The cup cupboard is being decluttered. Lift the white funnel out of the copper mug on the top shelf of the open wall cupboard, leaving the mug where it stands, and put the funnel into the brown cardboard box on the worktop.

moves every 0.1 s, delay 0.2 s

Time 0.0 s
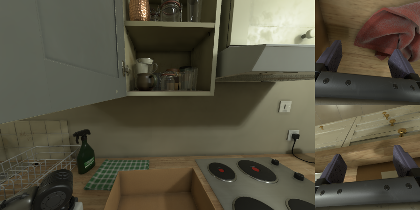C510 R536617275500600500400500496094e616586274 L432617311500600500400500496094e373581255 E498509

hold
E490504
E465513
E431525
E400536
E384542
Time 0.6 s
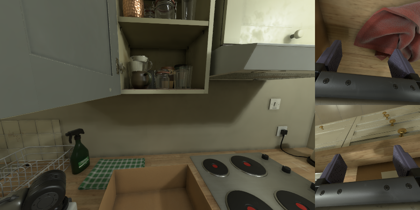C511 R532616278500600500401500489094e612585282 L426616306500600500401500489094e371580246 E494510

E386541
E407534
E440522
hold
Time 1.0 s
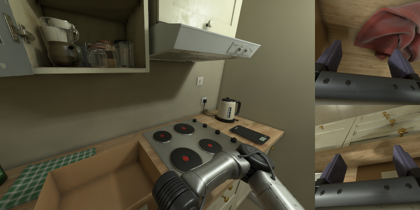C521 R506612286500600500416500446094e575581326 L398612263500600500416500446094e376576185 E467520

hold
hold
hold
hold
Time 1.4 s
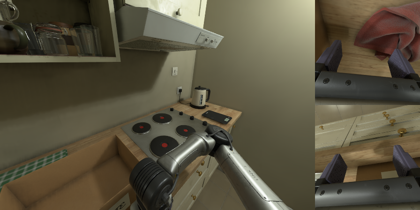C524 R497611286500600500425500434094e559580336 L394611247500600500425500434094e383575167 E459523

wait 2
R500495500e500495500 L500495500e500495500
R500488500e500488500 L500488500e500488500
R500480500e500480500 L500479500e500481500
R500475500e500476500 L500475500e500477500
R500472500e499475500 L500473500e500475500
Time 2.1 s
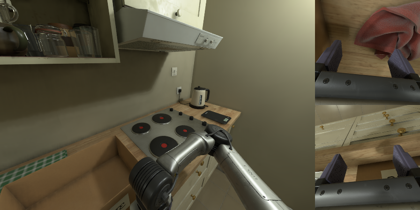C524 R497610286500600500425500433094e559580336 L394610247500600500425500433094e383575166 E459523

R500475500e500476500 L500475500e500476501
R500476500e500476500 L500476500e500476500
R500479500e500478500 L500479500e500477500
R500485500e500482500 L500485500e500481500
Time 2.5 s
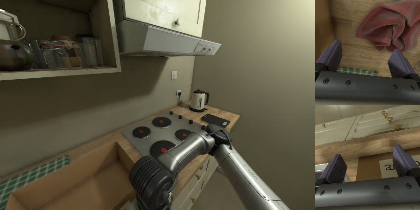C524 R497609285500600500425500433094e559579336 L394609247500600500425500433094e384575166 E459523

R500494500 L500494500e500489500
Le500497500
hold
hold
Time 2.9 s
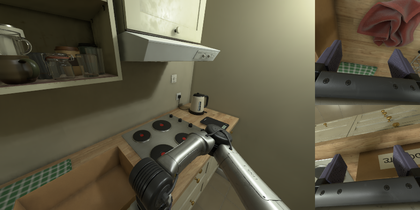C524 R497611286500600500425500433094e559580336 L394611247500600500425500433094e384575166 E459523

hold
B500500501
B500501509
B500504523
B500507539
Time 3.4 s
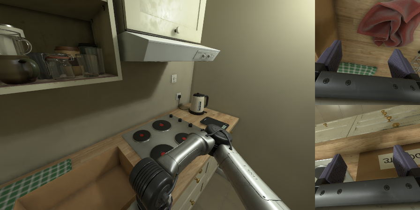C524 R497611286500600500425500433094e559580336 L394611247500600500425500433094e384575166 E459523

B500509553
B501511563
R500500500 B501512569
B501512571
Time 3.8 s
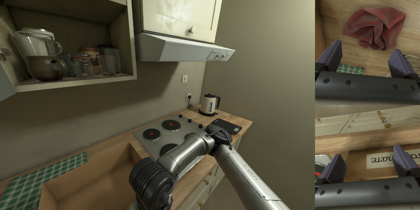C524 R497611286500600500425500433094e559580336 L394611247500600500425500433094e384575166 E459523

B502511568
B503510560
B503508548
B502505535
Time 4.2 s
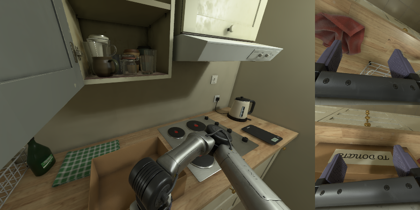C524 R496611285500600500425500433094e556580336 L394611247500600500425500433094e384575163 E459523

B501502518
hold
hold
hold
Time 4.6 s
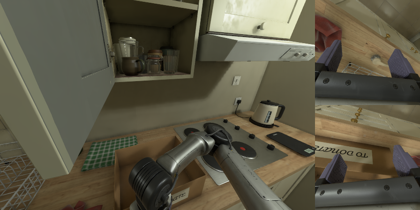C524 R496611285500600500425500433094e559580336 L394610247500600500425500433094e384575166 E459523

hold
hold
hold
R502492505502512500500
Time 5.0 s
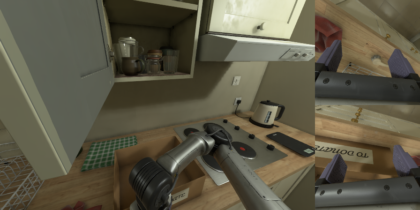C524 R497611286500600500425500433094e559580336 L394611247500600500425500433094e384575166 E459523

R505482511505525500497
R508472517508539501500
R510465522510550503493
R510461524511555506500e518467495
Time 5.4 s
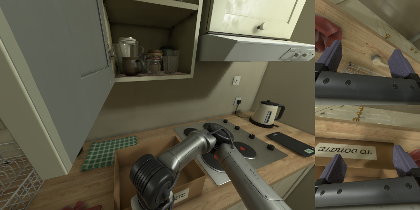C524 R497607288500600503415502447094e561577336 L394611247500600500425500433094e384575166 E459523

R510460525511557509493e519467493
R511459525511557511500e519470492
R510459525511556514497e518474492
R508458525511555517500e517476491
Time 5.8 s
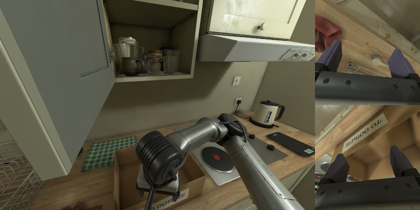C524 R502591297500598518402496522084e568564334 L394611247500600500425500433094e384575166 E459523

R505457525510554520496e516475490
R502456525509553522500e521463483
R500456525508551524497e526450473
R498454526508550527500e527445465
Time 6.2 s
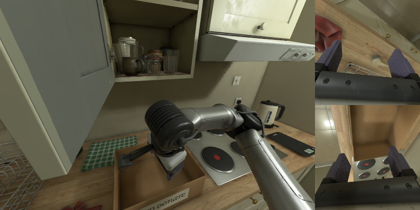C524 R505573308498594534452470582077e575553330 L394611247500600500425500433094e384575166 E459523

R496452527507549530497e518456469
R492451527506547532500e507472479
R489452527504545532496e497482487
R487453526502542533500e492485490
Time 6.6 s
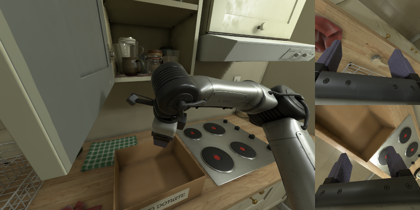C524 R504554319492588547534458584071e584533318 L394611247500600500425500433094e383575166 E459523

R486452526502540534497
R484452526500538534500
R483453525499536535497
R482453525498534536500
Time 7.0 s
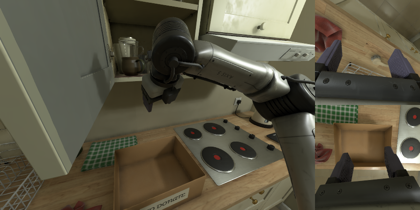C524 R499533331485581557590487542064e582526313 L394610247500600500425500433094e384575166 E459523

R481453525497532536496
R481453525495531537500e476486490
R481454524494530537497e474486489
R481455523493528537500e471488489
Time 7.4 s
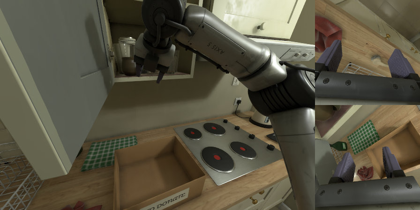C524 R492513341476573564592538492057e574520309 L394611247500600500425500433094e384575166 E459523

R482457522492525535496e469490489
R486466518493519528500
R489476513495513521500
R493489507497507511500
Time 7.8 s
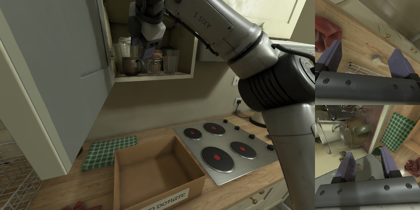C524 R485494351467565568550574454050e562515305 L394611247500600500425500433094e384575166 E459523

R497497502499502504500
hold
R500500500
hold
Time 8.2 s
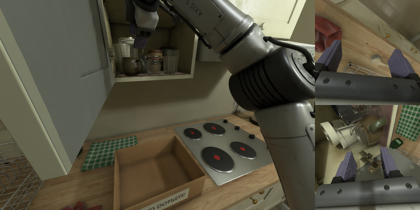C524 R482487355463562569529579445050e556514303 L394611247500600500425500433094e384575166 E459523

R500498500 L500498500
R500495500e500494500 L500495500e500495500
R500490500e501489500 L500490500e500489500
R499486500e501485501 L500486500e500485500
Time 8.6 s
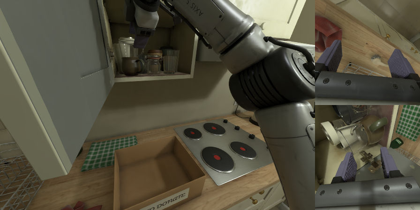C524 R482487355463562569529579445050e556514303 L394610247500600500425500433094e384575166 E459523

R500483500e500482501 L500482500e500482500
R500479500e499479499 L500478500e500479500
R500474500e496477497 L500475500e500478500
R500474500e495477497 L500475500e500478501
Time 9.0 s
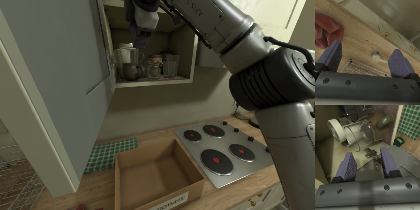C524 R482487355463562569529579446050e556515303 L394610247500600500425500433094e384576166 E459523

R500478500e498479499 L500478500e500479500
R500480500e500480500 L500480500e500479500
R500480500e500480500 L500480500e500480500
R500481500e500480501 L500480500e500480500
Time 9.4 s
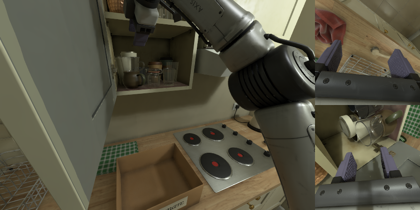C524 R482485355463562569529579445050e555514301 L394609247500600500425500433094e384575166 E459523

R500480500e500480500 L500480500e500480500
R500480500e500480500 L500480500e500480500
R499480500e500480500 L500480500e500480500
R500481500e501480501 L500481500e500480500
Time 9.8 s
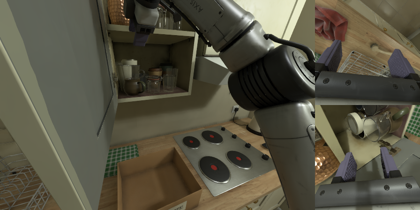C524 R482485355463562569529579446050e555514302 L394609247500600500425500433094e384575166 E459523

R500480500e500479500 L500480500e500480500
R500479500e500479500 L500479500e500480500
R500479500e500479501 L500479500e500479500
R500479500e500479500 L500479500e500479500
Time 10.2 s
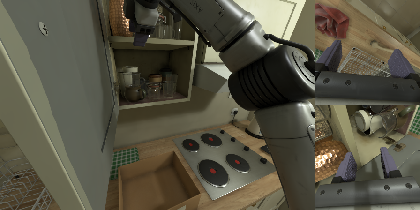C524 R482485355463562569529579445050e555514302 L394609247500600500425500433094e384575166 E459523

R500479500e500479500 L500480500e500479500
R500478500e500478500 L500478500e500478500
R500480500e501479501 L500479500e500478500
R500479500e500479500 L500479500e500479500
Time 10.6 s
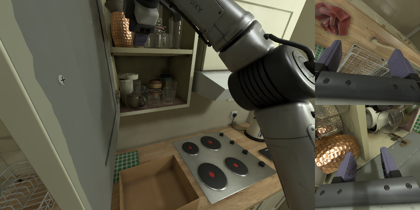C524 R482485355463562569529579446050e554514301 L394609247500600500425500433094e384575166 E459523

R500479500e499479500 L500479500e500480500
R500479500e499479500 L500479500e500479500
R500481500e501480501 L500481500e500480500
R500480500e501479500 L500480500e500480500
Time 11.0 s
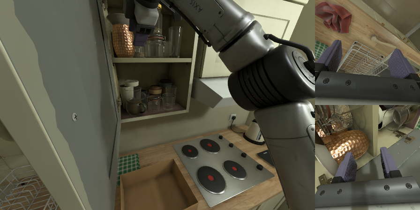C524 R482485355463562569529579446050e555514302 L394609247500600500425500433094e384575166 E459523

R500479500e500479500 L500479500e500479500
R500479500e500479500 L500479500e500479500
R500480500e500480500 L500480500e500480500
R500480500e500479500 L500480500e500480500
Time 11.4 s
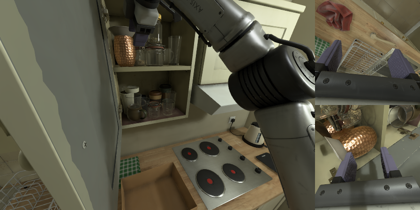C524 R482485355463562569529579446050e555514302 L394609247500600500425500433094e384575166 E459523

R500480500e501480500 L500480500e500480500
R500482500e502480502 L500483500e500480500
R500486500e505482504 L500486500e500482500
R500491500e504488503 L500491500e500488500
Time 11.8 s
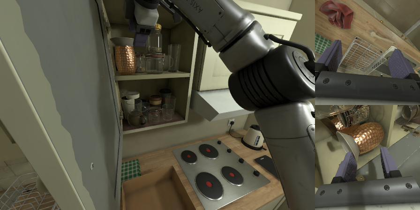C524 R482486355463562569529579446050e555514302 L394609247500600500425500433094e384575166 E459523

R500496500e501495501 L500495500
hold
hold
hold
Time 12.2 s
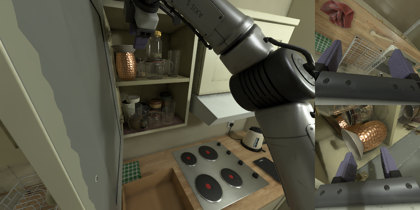C524 R482488355463562569529579446050e556514303 L394611247500600500425500433094e384575166 E459523

hold
R494501505
R488503510
R483505514
R482505517501501500500
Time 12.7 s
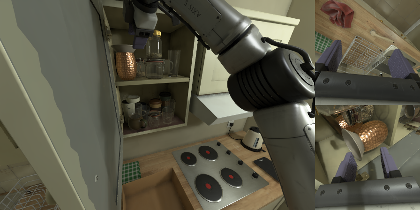C524 R480488356463562569529579445050e555514303 L394610247500600500425500433094e384575166 E459523

R482507518
R485507517500500500486
R488506515500500500500 L500500500
R491505512
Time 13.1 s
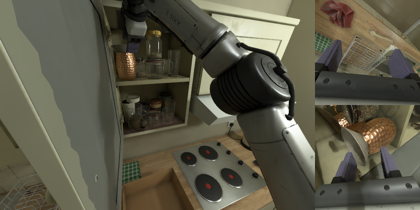C524 R473490363463562570529579446050e545516302 L394610247500600500425500433094e384575166 E459523

R495502507
hold
R500500500
R501500500500500500464
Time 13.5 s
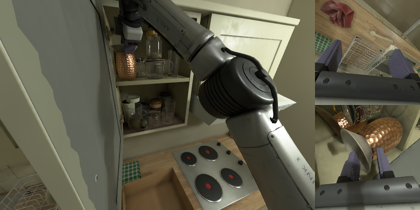C524 R470492367463561570529579446036e539518302 L394610247500600500425500433094e384575166 E459523

hold
hold
hold
hold
